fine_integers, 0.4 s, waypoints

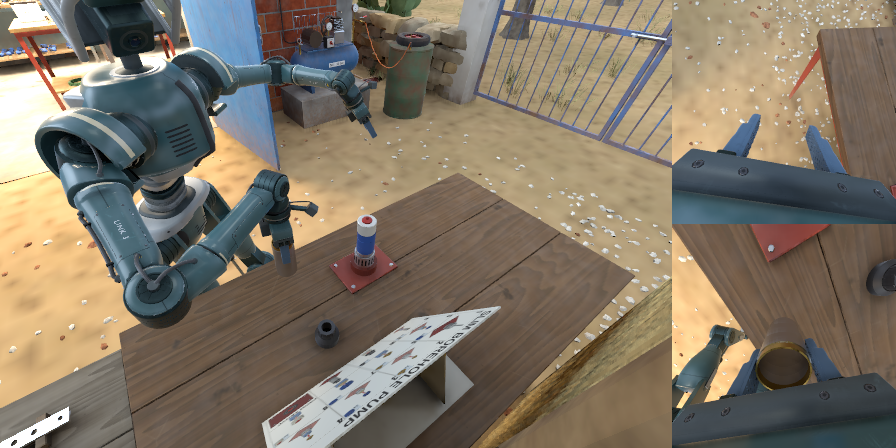R 365 -134 123, 0 -1 -100, 50 -86 0, 58. L 533 440 196, 47 20 -86, 40 -91 1, 64. Base. Camera 603 -638 725, -14 71 -69, 98 18 -1
36493,-13406,12305,30285,8163,-83,5777,53302,44049,19577,-28745,-6104,-7842,6401,0,0,0

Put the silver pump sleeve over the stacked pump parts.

46984,-11709,22996,27438,15156,-31,4763,53304,44056,19568,-28750,-6103,-7843,6401,7,8,2
